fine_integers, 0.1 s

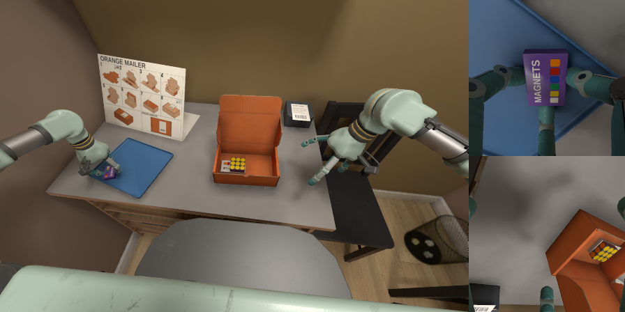R 458 -234 139, 3 28 -96, -3 96 28, 142, tips 0 -82 147, 71 41 147, -71 41 146. L 451 527 18, 0 0 -100, -74 68 0, 39, tips 0 28 146, 25 -16 146, -22 -13 145. Base. Head 5 52. Camera 100 7 614, 61 5 -79, 9 -100 0
45764,-23447,13900,-411,30760,4386,14210,0,-8154,14654,7084,4118,14673,-7085,4109,14649,45142,52705,1795,12605,-28771,38,3931,0,2784,14592,2491,-1570,14565,-2212,-1305,14502,0,0,0,880,9077

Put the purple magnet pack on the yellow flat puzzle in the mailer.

45776,-23430,13899,-408,30759,4401,14210,0,-8173,14645,7069,4123,14681,-7072,4111,14657,45163,52662,2776,12605,-28778,64,2460,0,1532,14149,981,-383,13865,-946,-590,13987,3,-1,2,899,9073
